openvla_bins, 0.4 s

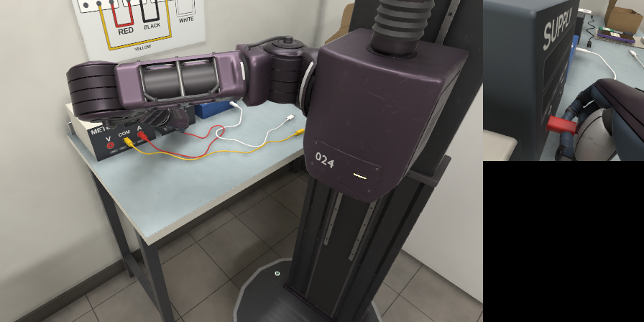R -211 -105 955, -31 39 87, 83 -34 45, 0, tips 9 32 88, 15 51 92, 5 38 53, -8 36 47, -19 35 43. Base. Camera 1322, 2 -78 -62

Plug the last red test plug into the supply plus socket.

135 132 123 128 128 128 0 125 111 141 123 145 143 128 127 133 128 128 130 129 126 132 128 127 128
